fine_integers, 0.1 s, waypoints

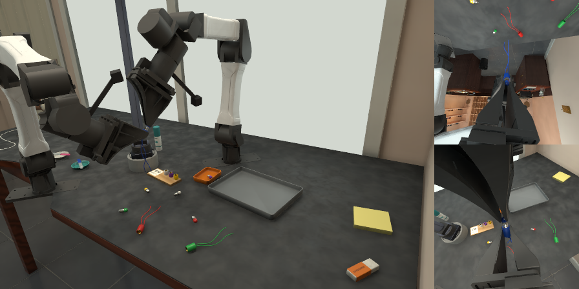R 283 20 219, -29 75 -60, 92 39 5, 13. L 273 41 240, 30 -62 -72, 94 33 11, 9. Camera 947 42 444, -90 21 -38, 25 97 -5
28303,2025,21865,-12483,-19363,-6784,1297,27284,4147,23983,14403,19537,-4481,857

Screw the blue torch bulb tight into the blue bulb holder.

28262,2005,21858,-12446,-19410,-6792,314,27169,4164,23901,19515,13377,-1478,586
